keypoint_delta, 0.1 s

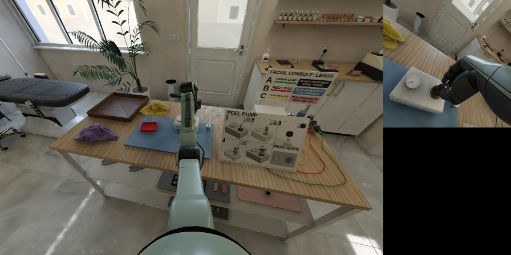R 5 544 761, 1 100 0, 34 0 94, 19, tips 20 36 148, 31 74 150, 8 74 150, -14 50 71. Camera 691, 0 66 75, 100 0 0

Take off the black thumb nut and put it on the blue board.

R502499500510500513484500488t501515496i498492497m500493497r500501498
